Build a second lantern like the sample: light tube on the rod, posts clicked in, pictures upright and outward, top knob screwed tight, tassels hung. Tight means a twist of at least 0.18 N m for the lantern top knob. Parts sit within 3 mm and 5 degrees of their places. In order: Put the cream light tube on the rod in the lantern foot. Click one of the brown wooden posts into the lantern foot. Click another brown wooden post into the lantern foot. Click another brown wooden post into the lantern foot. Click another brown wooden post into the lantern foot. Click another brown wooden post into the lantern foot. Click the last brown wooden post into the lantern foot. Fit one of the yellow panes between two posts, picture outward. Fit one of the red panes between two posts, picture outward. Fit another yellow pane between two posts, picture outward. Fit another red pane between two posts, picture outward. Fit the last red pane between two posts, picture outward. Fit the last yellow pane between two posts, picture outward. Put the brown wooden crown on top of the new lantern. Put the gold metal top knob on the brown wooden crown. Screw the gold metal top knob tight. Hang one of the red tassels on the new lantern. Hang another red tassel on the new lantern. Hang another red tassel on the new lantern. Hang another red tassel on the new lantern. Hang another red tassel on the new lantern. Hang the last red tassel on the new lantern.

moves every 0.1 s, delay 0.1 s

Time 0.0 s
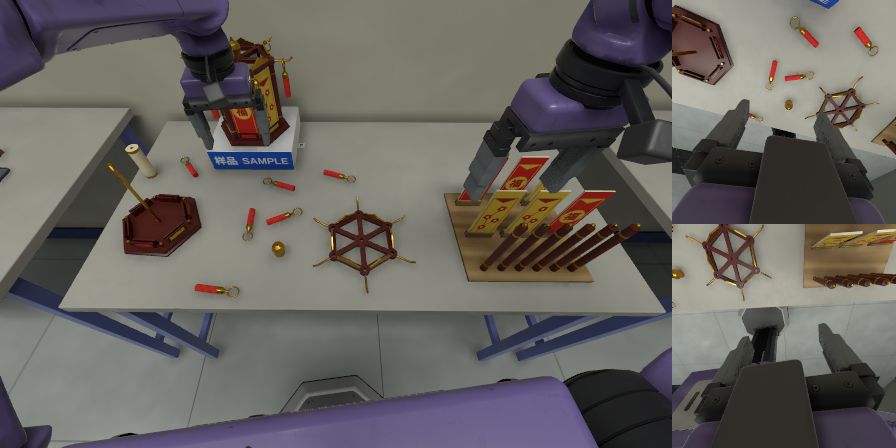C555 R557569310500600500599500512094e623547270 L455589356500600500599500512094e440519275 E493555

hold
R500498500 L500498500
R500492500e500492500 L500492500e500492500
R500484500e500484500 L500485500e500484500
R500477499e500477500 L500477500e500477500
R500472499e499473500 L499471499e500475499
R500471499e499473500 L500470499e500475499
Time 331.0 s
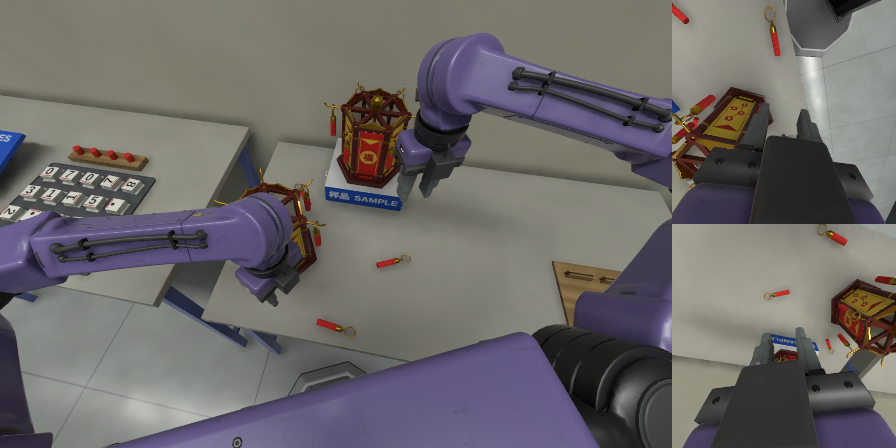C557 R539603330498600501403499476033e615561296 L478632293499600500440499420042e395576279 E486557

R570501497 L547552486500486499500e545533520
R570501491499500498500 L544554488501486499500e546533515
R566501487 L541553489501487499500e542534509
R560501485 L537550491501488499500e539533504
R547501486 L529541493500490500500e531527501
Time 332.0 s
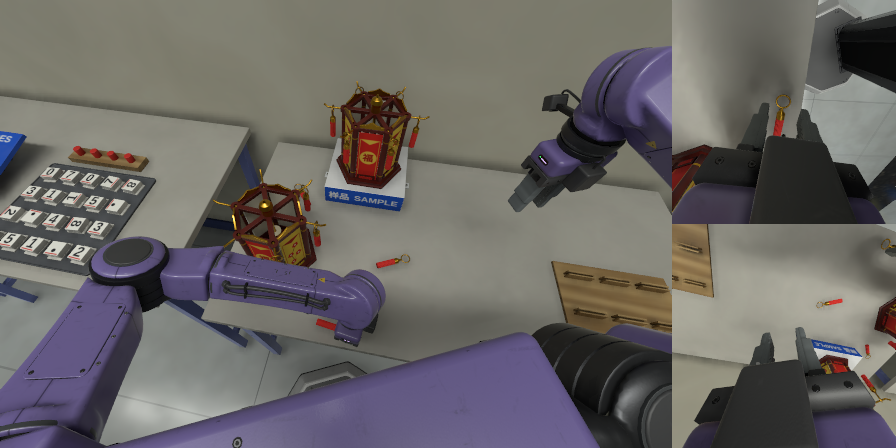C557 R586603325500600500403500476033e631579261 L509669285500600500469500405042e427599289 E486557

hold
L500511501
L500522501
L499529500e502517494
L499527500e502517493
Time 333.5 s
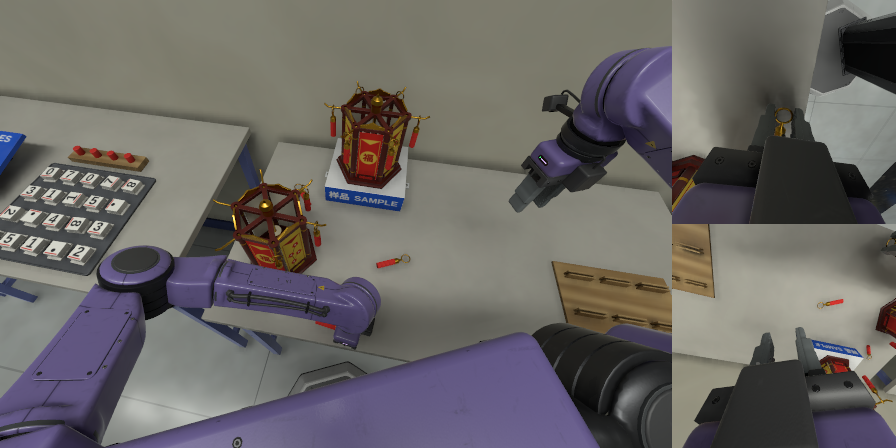C557 R586603325500600500403500476033e631579261 L508676285500600500471500404026e427603287 E486557

L474455503500488500500e473471503
L467447505500485500500e466463501
L462442507499482500500e461459496
L458442509499481501500e459456491
L454444512499479501500e456455484
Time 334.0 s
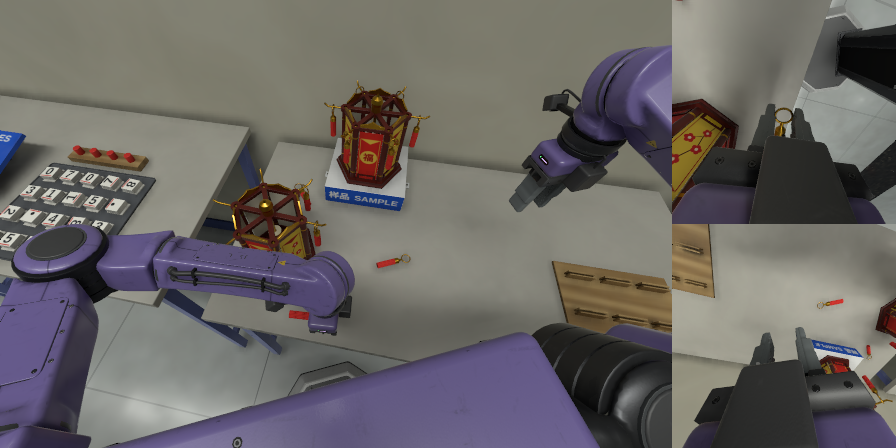C557 R586603325500600500403500476033e631579261 L495653287501600500492500400026e413589288 E486557

L451448515499477501500e454459477
L448453519499475501500e455465470
L444458523500474501500
L442466528500473500500
L440474532500472500500
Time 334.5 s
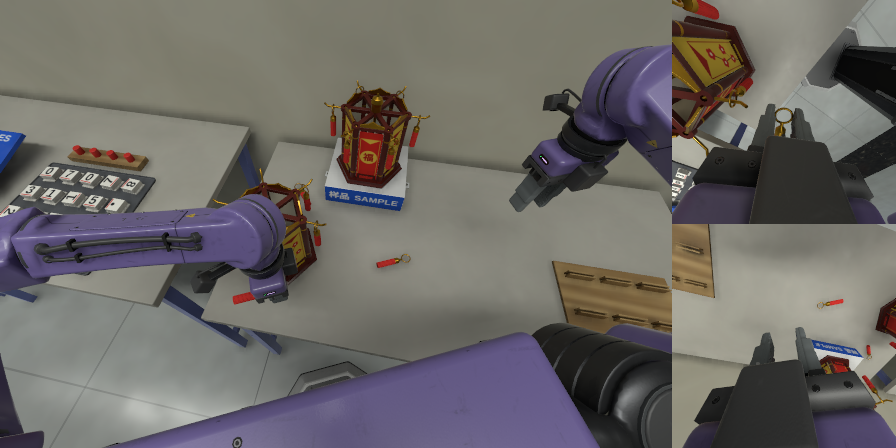C557 R586603325500600500403500476033e631579261 L471630296500600500531500405026e392571276 E486557

L439484535499472501500e470494464
L440491537499473501500
L447497535500478501500
L457500530500483501500
L472505520500490501500
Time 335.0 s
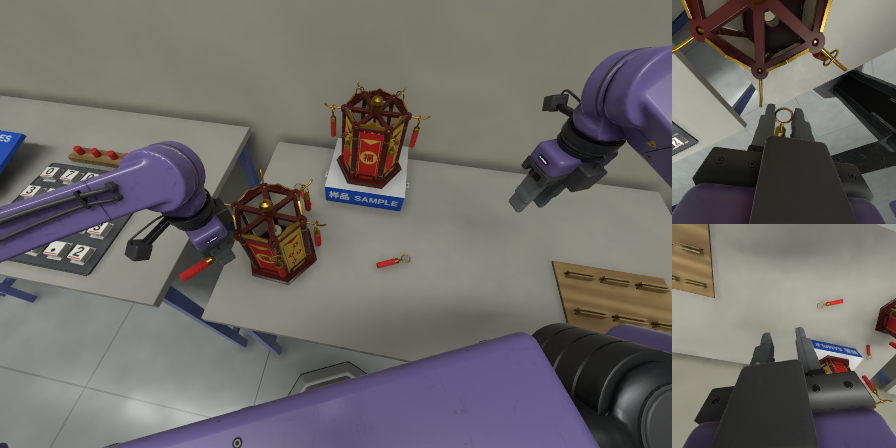C557 R586603325500600500403500476033e632579261 L445624311500600500566500425026e379567260 E486557

L485509511500495500500
L494508505501498500500
hold
L499501500
hold
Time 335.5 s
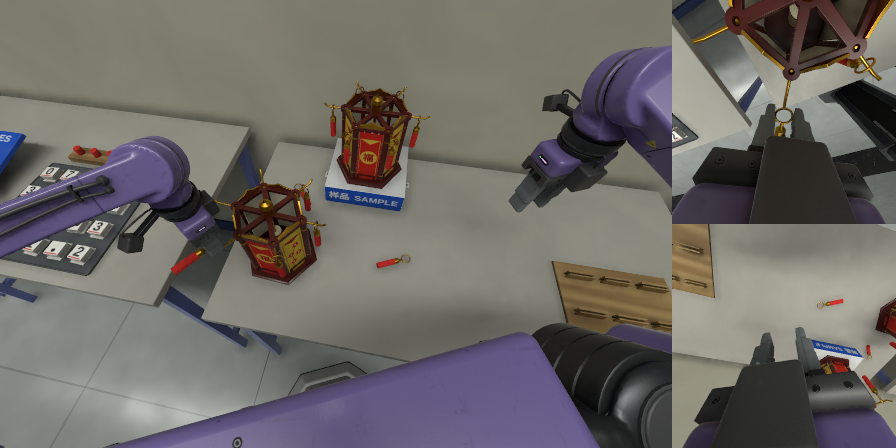C557 R586603325500600500403500476033e631579261 L439627316500600500571500430026e377568258 E486557

hold
L500506500500500500507
L501511500
L502514501499499500500e501508503
L502513502e502508504
L501511502e501509503
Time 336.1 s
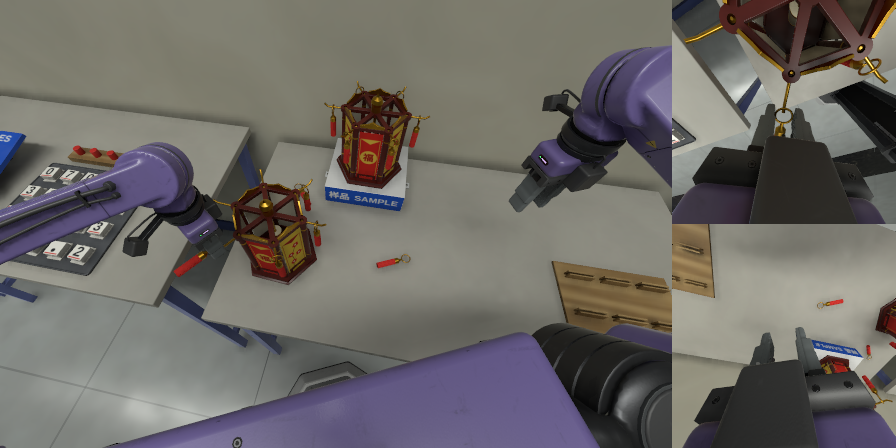C557 R586603325500600500403500476033e631579261 L439630316500600500571500430026e377569259 E486557

L501510501e501504502
L501509501e500504501
L501509501
L502507502500500500507
L503506503
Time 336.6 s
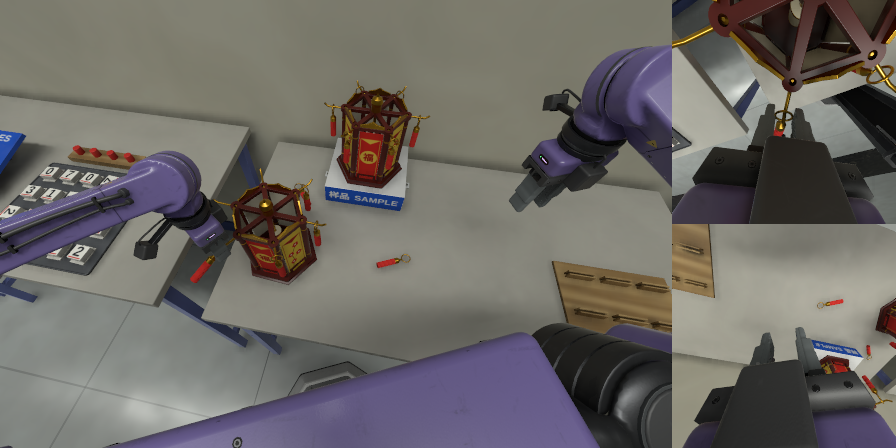C557 R586603325500600500403500476033e631579261 L439635317500600499572499430027e378572260 E486557

L503505503
L503504503
L502503502
L501502501
L500499500
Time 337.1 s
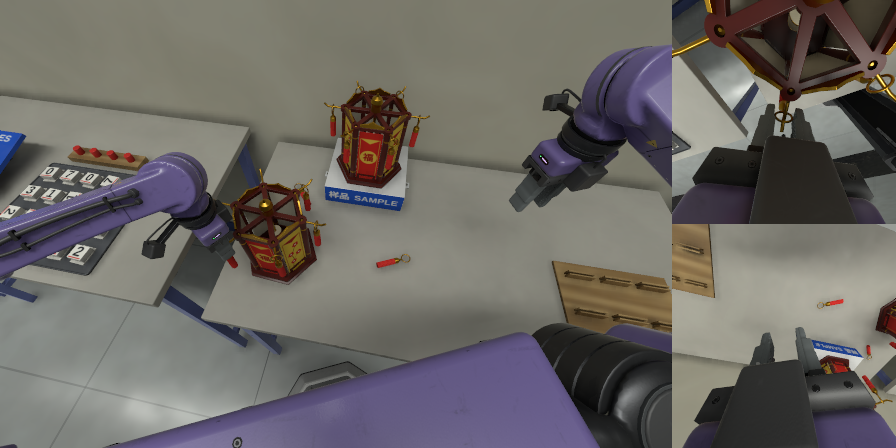C557 R586603325500600500403500476033e631579261 L441636318500600500572500430027e379573262 E486557

L500497501
L503496503
L506497505
L505499504
L502501503
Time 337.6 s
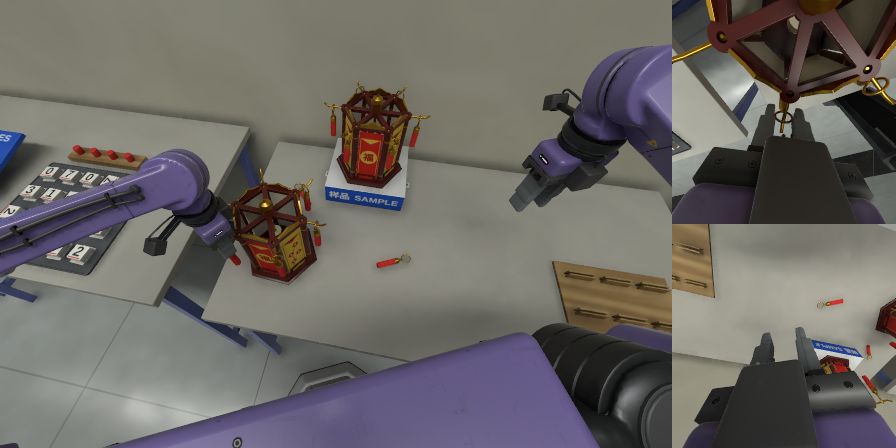C557 R586603325500600500403500476033e632579261 L442635319500600499572499430026e380572263 E486557

L500501501
hold
hold
hold
L500501499499499501500
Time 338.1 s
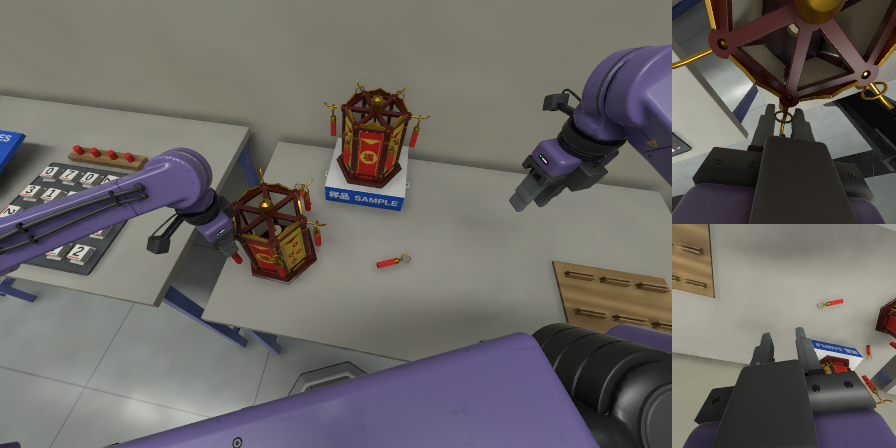C557 R586603325500600500403500476033e631579261 L442636320500600499572500430026e381572264 E486557

L500503499497498502500
L499502500497498502500
L499501500498499501510
L500500500500500501507
L500501500500500500500
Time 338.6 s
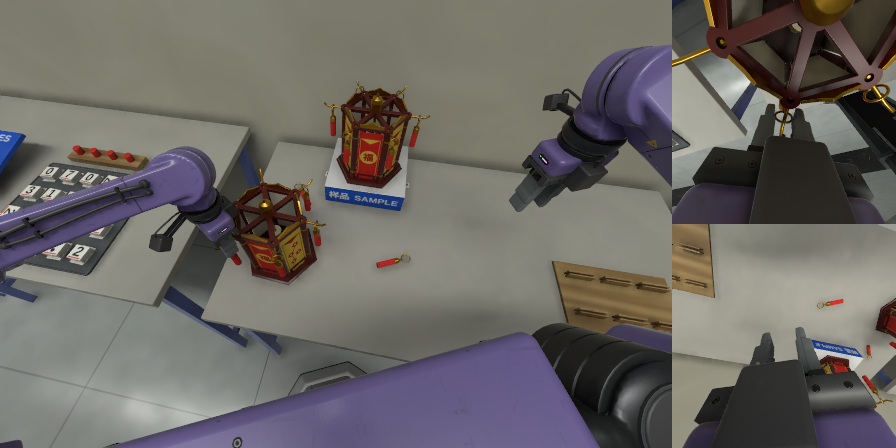C557 R586603325500600500403500476033e631579261 L442636319498600496573499432026e382571265 E486557

L500501500500500500500
hold
hold
hold
hold
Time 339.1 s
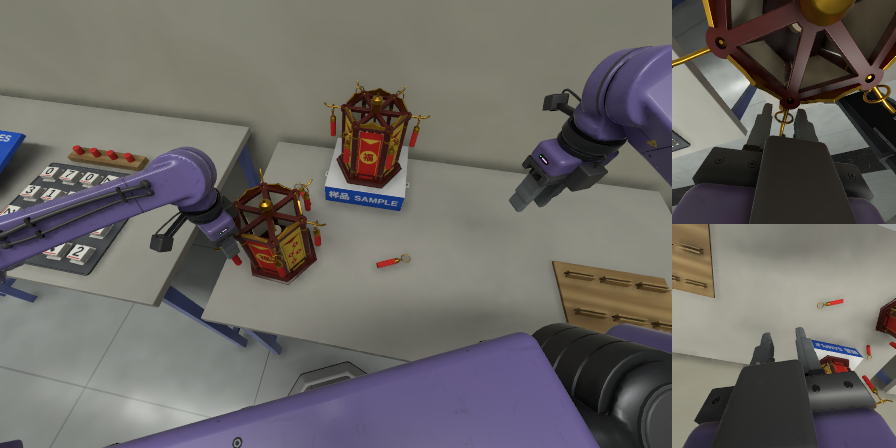C557 R586603325500600500403500476033e631579261 L442637319498600496573499432033e382571265 E486557

L500497499
L500487499
L500473500e499489498
L500457500e500483498
L500448500
L500452500
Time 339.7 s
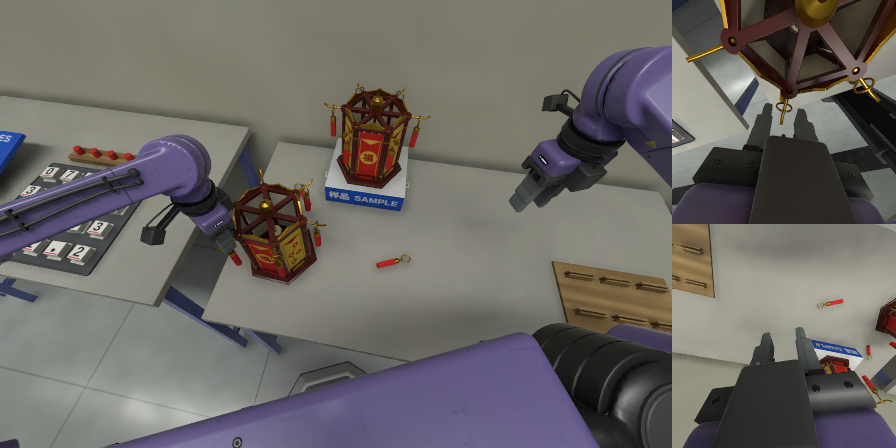C557 R586603325500600500403500476033e631579261 L442628319498600497573499432033e382568265 E486557

L500462500
L500479500
L500491500
hold
hold
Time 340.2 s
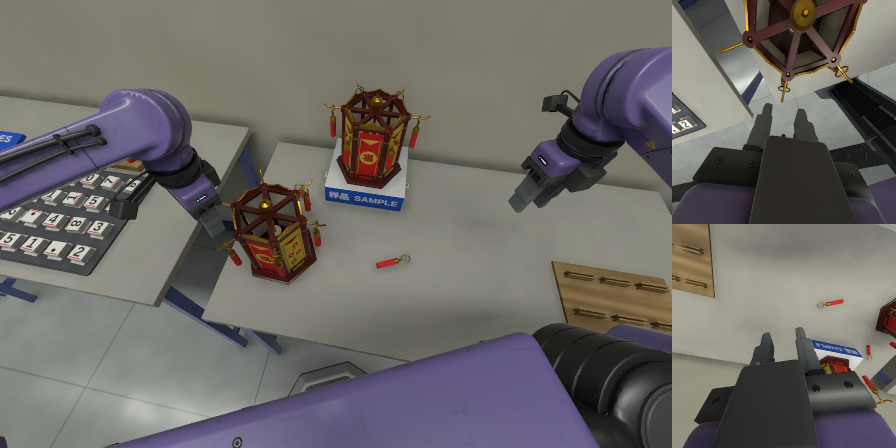C557 R586603325500600500403500476033e631579261 L442613319498600497573499432033e382560264 E486557

hold
B500500499
B501500492
B503500479
B505500464
L502500501 B506500451
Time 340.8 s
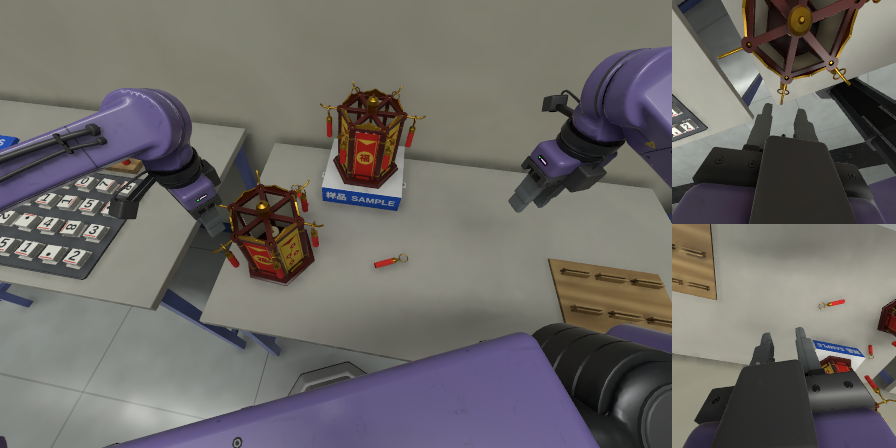C557 R586603325500600500403500476033e633579260 L442613319498600497573499432033e383560266 E486557

R502501500 B508500440
R502500499 L502500501 B509499432
B510499428
B510499428
B509499430
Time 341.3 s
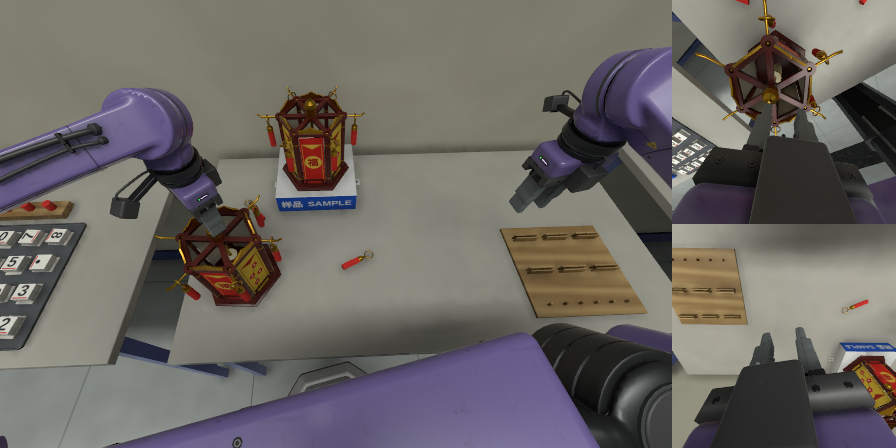C557 R586603324500600500403500476033e632579258 L443613320498600496573499432033e384560268 E486557

B508499435
B507499443
B506500454
B505500467
L498500499 B503500482
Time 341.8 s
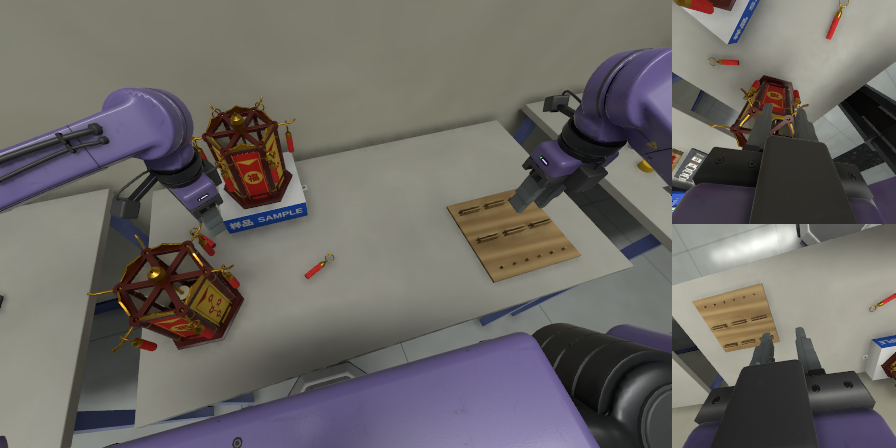C557 R586603324500600500403500476033e631579261 L442613320498600496573499432033e382560264 E486557

R498500500
R498499500
hold
hold
L500500500
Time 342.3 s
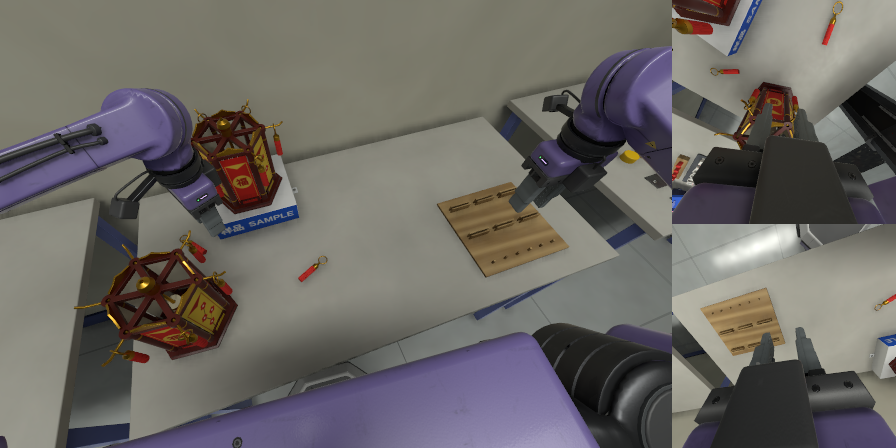C557 R586603325500600500403500476033e632579261 L442613319498600496573499432033e383560264 E486557

L500500500
hold
hold
L507509502500500500509
L517519505
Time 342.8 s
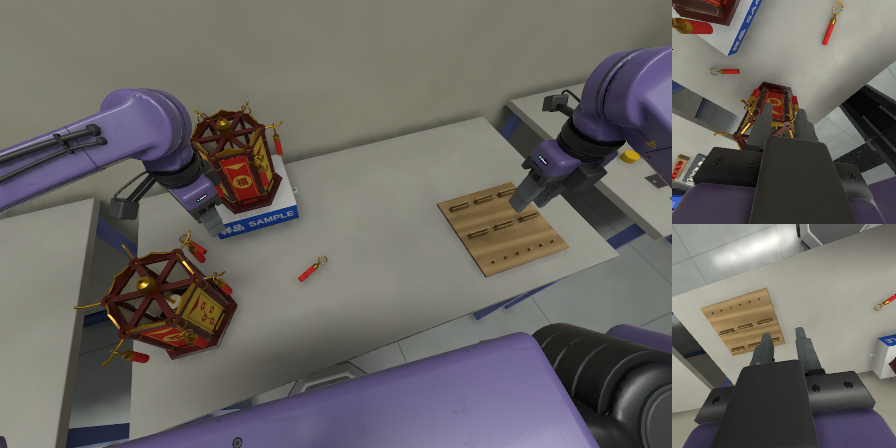C557 R586603325500600500403500476033e631579261 L442613319498600496573499432033e382560264 E486557

L528533508501501500500
L536542510e520520527
L542549511501501499500e526526531
L545551512501501499500e528529530
L546553512e533530530
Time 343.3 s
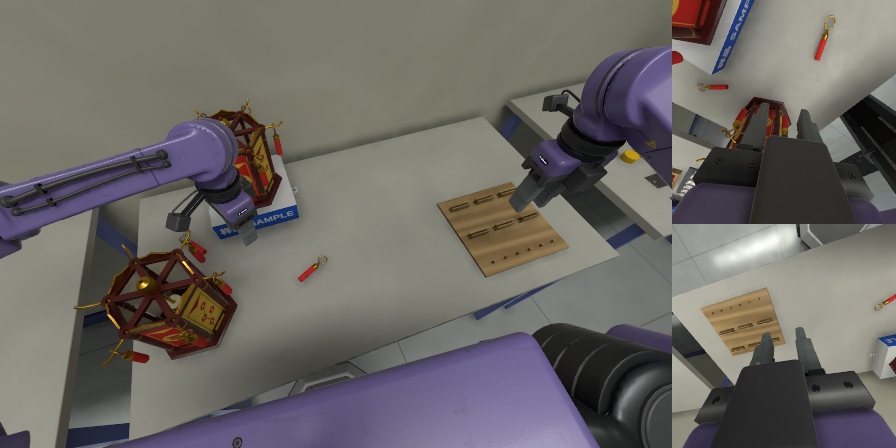C557 R586603325500600500403500476033e631579261 L455628323498600497572500431042e390566274 E486557

L547553512502501499500e535531526
L547554512502501498500e539532524
L546553512502502498500e540532520
L544550512e541532516
L541546511502501499500e541530512
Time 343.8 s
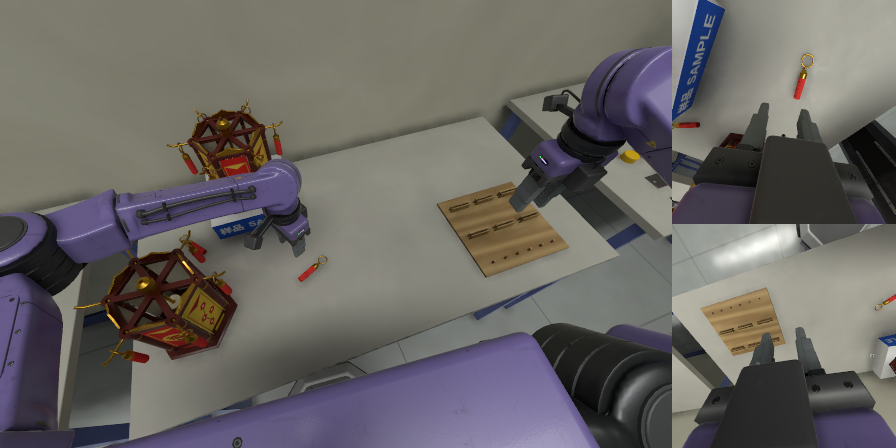C557 R586603325500600500403500476033e631579261 L477653329499600498571499430042e407580287 E486557

L533537508e533524507
L524527506
L512515503
L505506502
hold
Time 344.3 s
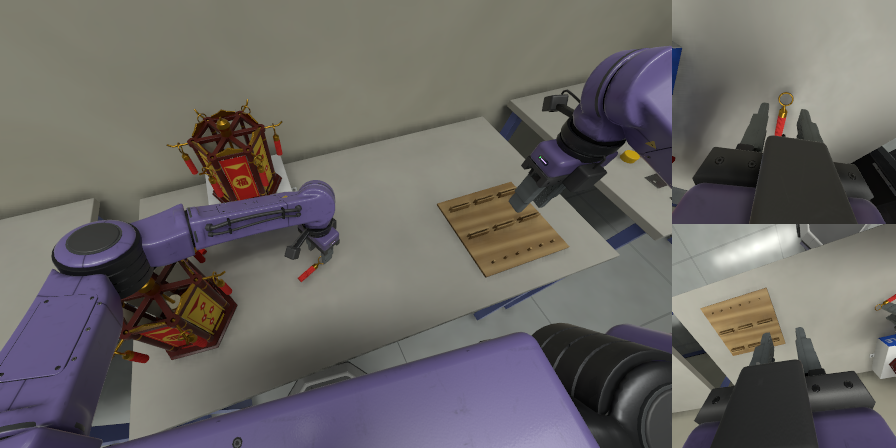C557 R586603325500600500403500476033e631579261 L491669333500600499570500429042e422591290 E486557

hold
hold
L501511499
L501523499501501499500
L501529499e506518497
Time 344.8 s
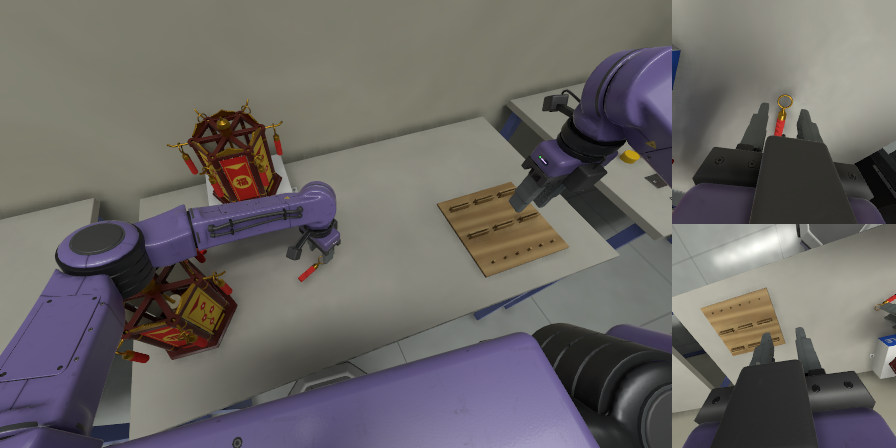C557 R586603325500600500403500476033e631579261 L491672333500600500570500429042e423593290 E486557

L501526500e505517496
L500517500500500500500
L500508500500500500460
L500501500500500500460
L500500499500500500462
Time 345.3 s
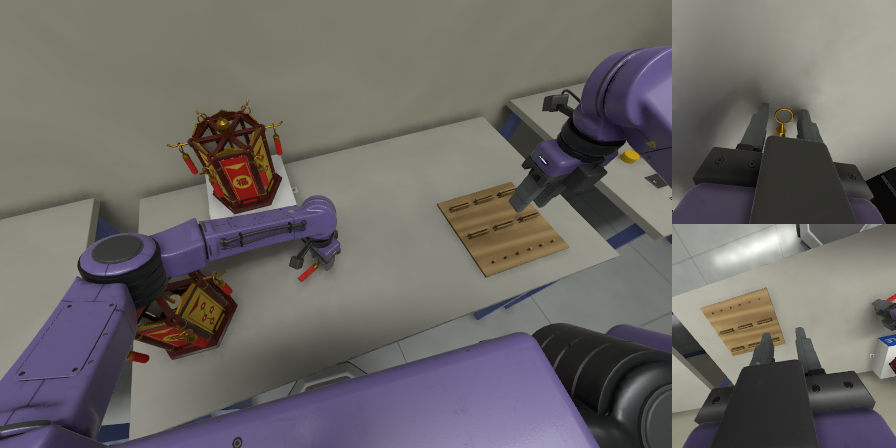C557 R586603325500600500403500476033e631579261 L491680333500600500570500428039e425597289 E486557

hold
L499498500
L498490500
L496481500
L488472499500501500500e483485500
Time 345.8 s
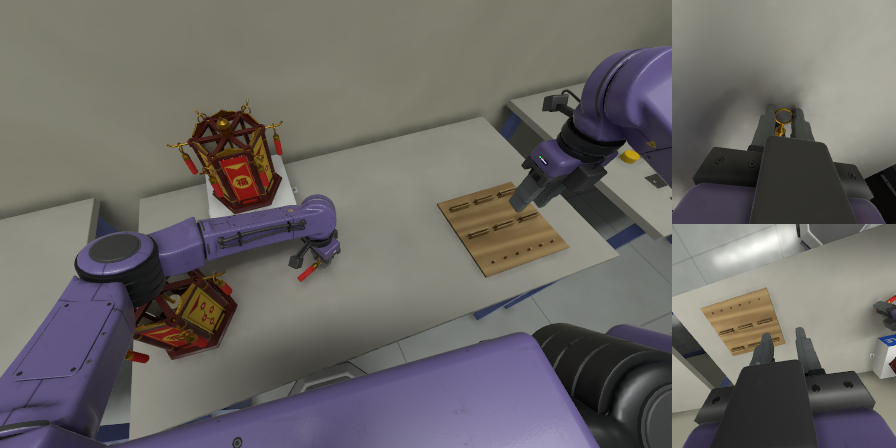C557 R586603325500600500403500476033e631579261 L491678332500600500570500428026e424596289 E486557

L478465498500503500500e473482497
L468457497500504500500e466476495
L461452496499505500500e461472491
L458448495499506500500e460471487
L455446494499506501500e460470483
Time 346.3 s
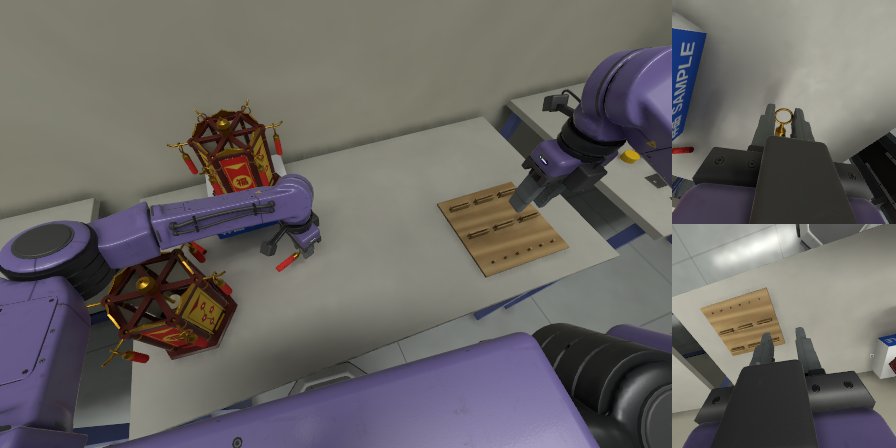C557 R586603325500600500403500476033e631579261 L478660331501600501566500425026e411586287 E486557

L454446492499506501500e461471479
L452447491499506501500e461472475
L451449490499506500500e462474470
L449451489499506500500e464476467
L447453487499507501500e466480464
